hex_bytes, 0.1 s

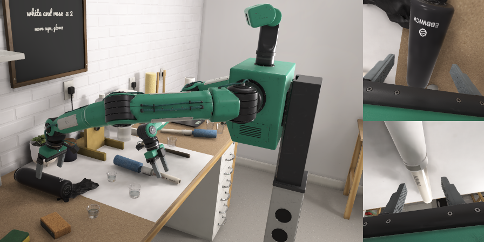R -39 760 1421, 40 90 -18, 43 -1 90, 65. L -499 688 1251, -24 97 10, -41 -1 -91, 106. Base. Camera 796, 2 33 94, 100 -7 0

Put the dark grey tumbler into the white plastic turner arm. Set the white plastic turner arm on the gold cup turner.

80080383180080080068B7E57FF8DE800800800095800800800
